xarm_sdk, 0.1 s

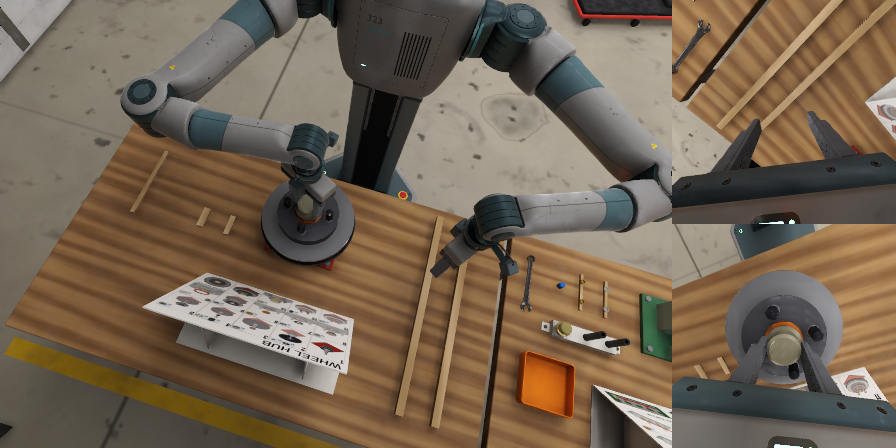R 464 -101 163, 0 0 -100, 47 89 0, 55. L 506 270 179, 0 0 -100, 80 -60 0, 80. Base. Camera 868 35 1044, -39 -6 -92, -28 96 6
right.set_servo_cartesian([463.9, -101.2, 163.4, 179.9, 0.3, 152.3])
right.set_gripper_position(363)
left.set_servo_cartesian([505.9, 269.7, 178.9, -180.0, 0.0, 53.3])
left.set_gripper_position(529)
base.move(0.0, 0.0, 0.0)

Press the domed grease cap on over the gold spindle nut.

right.set_servo_cartesian([464.1, -100.9, 165.3, 179.6, 0.0, 152.3])
right.set_gripper_position(413)
left.set_servo_cartesian([505.9, 269.8, 178.1, -180.0, 0.0, 53.3])
